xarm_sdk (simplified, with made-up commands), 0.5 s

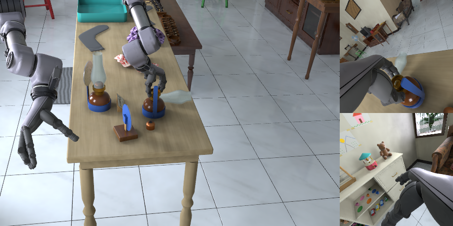R 521 -189 267, 70 36 -62, 32 -93 -17, 96, tips 15 -12 123, 26 105 124, 5 106 125, -16 106 122, -40 102 103. L 66 269 99, 0 0 -100, 45 -90 0, 43, tips 15 -17 124, 23 -75 125, 5 -76 124, -11 -40 62, -27 -38 56. Base. Camera 1334 -275 889, -76 37 -54, 40 91 6
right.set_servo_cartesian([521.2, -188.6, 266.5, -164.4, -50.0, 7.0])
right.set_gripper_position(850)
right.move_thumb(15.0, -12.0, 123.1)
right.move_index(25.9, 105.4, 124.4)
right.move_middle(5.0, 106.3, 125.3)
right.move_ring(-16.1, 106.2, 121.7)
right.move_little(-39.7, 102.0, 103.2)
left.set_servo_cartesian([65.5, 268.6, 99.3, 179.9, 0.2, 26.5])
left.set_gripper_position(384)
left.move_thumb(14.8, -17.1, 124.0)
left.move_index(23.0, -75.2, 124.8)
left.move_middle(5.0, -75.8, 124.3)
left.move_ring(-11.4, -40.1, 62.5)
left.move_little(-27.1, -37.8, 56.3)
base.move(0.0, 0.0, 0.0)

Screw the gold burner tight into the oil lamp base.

right.set_servo_cartesian([521.1, -188.5, 266.4, -164.4, -50.0, 7.0])
left.set_servo_cartesian([65.3, 268.1, 96.2, 180.0, -0.2, -38.8])
left.set_gripper_position(253)
left.move_thumb(16.7, -38.1, 119.8)
left.move_index(22.1, -64.5, 123.8)
left.move_middle(5.0, -65.0, 122.7)
left.move_ring(-11.4, -40.6, 58.5)
left.move_little(-27.2, -38.9, 52.7)
